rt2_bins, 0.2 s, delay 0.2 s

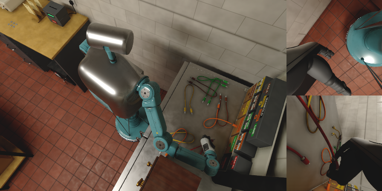R 88 -683 1159, 66 -28 -69, 39 92 0, 2, tips 18 34 105, 18 58 108, 6 44 63. L 94 230 658, -75 -4 -66, -65 -16 75, 96, tips 15 12 123, 21 -106 124, 4 -106 125. Base. Camera -269 -489 2282, 27 28 -92, 63 -77 -5

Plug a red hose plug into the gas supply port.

0 128 128 129 128 128 128 255 128 128 128 128 128 128 128 128 128 128 128 128 128 128 128 0 128 128 128 128 128 128 128 128 128 128 128 128
